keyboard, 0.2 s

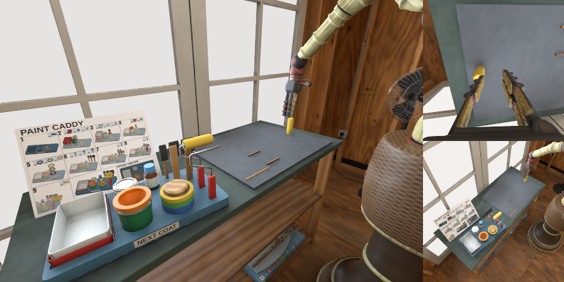R 447 282 1091, -9 99 -6, -79 -11 -60, 46. Base. Camera 1278, -2 38 93, 100 4 0

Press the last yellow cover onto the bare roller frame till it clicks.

> d16 f1 w18 i2 l3
